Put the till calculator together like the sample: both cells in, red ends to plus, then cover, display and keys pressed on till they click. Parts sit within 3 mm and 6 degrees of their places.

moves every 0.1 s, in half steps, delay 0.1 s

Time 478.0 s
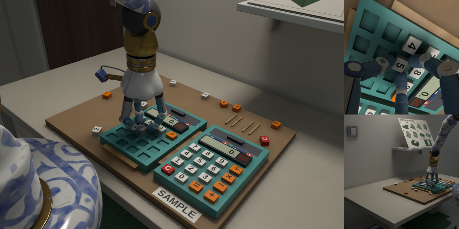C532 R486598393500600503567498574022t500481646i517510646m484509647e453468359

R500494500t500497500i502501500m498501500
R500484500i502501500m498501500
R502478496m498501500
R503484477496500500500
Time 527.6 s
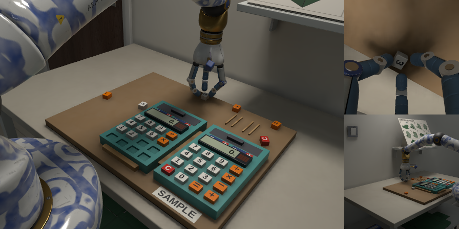C532 R528602445500600500419500558029t500478647i520511647m481511647e483511383

hold
hold
hold
R500500498t500505500i494497500m504498500
R500500496
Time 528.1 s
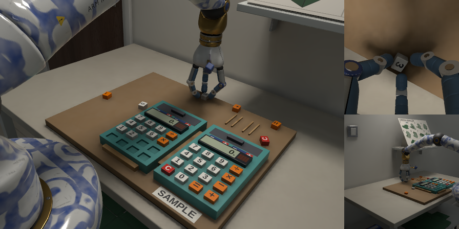C532 R528603445500600500419500558029t500478647i520511647m481511647e483512383

Rt500505500i494497499m504498500
Rt500501499i497499498m501499499
Rt500504498i494496497m506497497
R500496500t500507496i490494495m509495495
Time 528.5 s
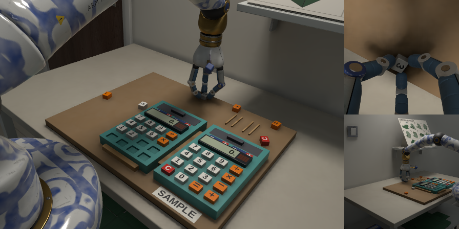C532 R528603444500600500419500558022t500481647i516510647m483510647e483511383

R500474500
R500452496t500507497i491495496
R490450481500512500500e480452488
R477460462502528500500e470432481
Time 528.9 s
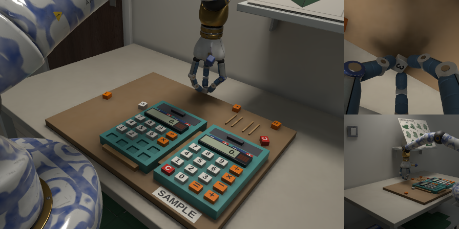C532 R528596444500600500419500559020t500482646i515509647m484509646e483508382

R458476437504548500500e458412469
R443490412504566502500e449404460
R436496401504574503500e446412456
R436500401504576503500
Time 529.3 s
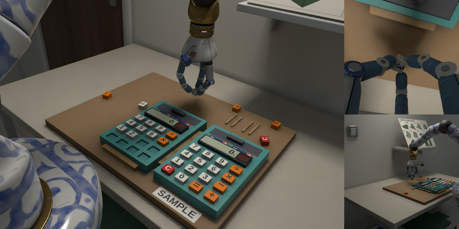C532 R518592428500600503449497586020t500482646i515509647m484509646e473490375

R436500401504576503500
R436498401503574506500
R434498399503574506500
R436500401503576506500
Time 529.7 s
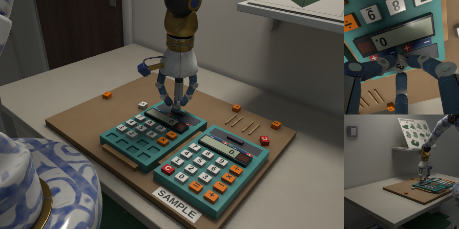C532 R504592407500600507503493600020t500482646i515509647m484509646e463474364

R434500401503576508500
R436500405503572508500
R451504425503556506500
R468508451501536506500i492494496
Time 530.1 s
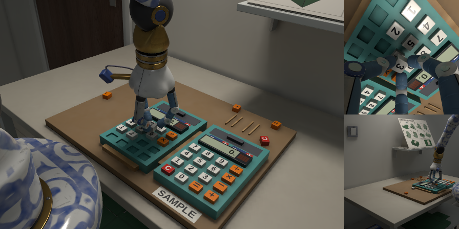C532 R490592386501599511555490583020t500482646i515509647m484509646e455464351

R485516478498518504500
R497520492
R500514500
hold
